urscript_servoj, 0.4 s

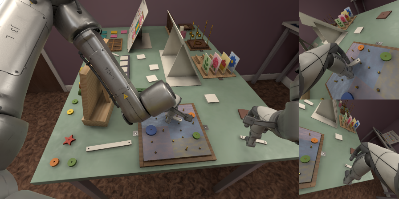R joints 94 80 -90 143 -121 79 -78, 440 -241 103, 0 0 -100, 98 -21 0, 24, tips 15 23 122, 17 79 123, 7 47 80, -11 44 71. L joints 108 39 -122 138 32 -63 130, 496 6 47, 1 0 -100, -97 24 -1, 1, tips 18 -39 122, 19 -64 123, 7 -48 70, -11 -45 62. Torso joints 615. Base. Head 12 46. Camera 134 16 515, 68 15 -72, 21 -98 0
servoj([1.6396, 1.3928, -1.5637, 2.5038, -2.1127, 1.3753, -1.3596]) # right
rq_move(197) # right
set_thumb([0.015, 0.023, 0.122]) # right
set_index([0.017, 0.079, 0.123]) # right
set_middle([0.007, 0.047, 0.080]) # right
set_ring([-0.011, 0.044, 0.071]) # right
servoj([1.8905, 0.6832, -2.1307, 2.4035, 0.5671, -1.1030, 2.2671]) # left
rq_move(253) # left
set_thumb([0.018, -0.039, 0.122]) # left
set_index([0.019, -0.064, 0.123]) # left
set_middle([0.007, -0.048, 0.070]) # left
set_ring([-0.011, -0.045, 0.062]) # left
set_torso([0.615])
set_base([0.000, 0.000, 0.0000])
set_head([0.2166, 0.8005])

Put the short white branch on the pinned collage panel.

set_index([0.017, 0.078, 0.123]) # right
servoj([1.8828, 0.6810, -2.1284, 2.3983, 0.5785, -1.1055, 2.2734]) # left
rq_move(255) # left
set_thumb([0.017, -0.043, 0.121]) # left
set_index([0.020, -0.060, 0.122]) # left
set_ring([-0.011, -0.046, 0.062]) # left
set_base([0.000, 0.000, -0.0001])
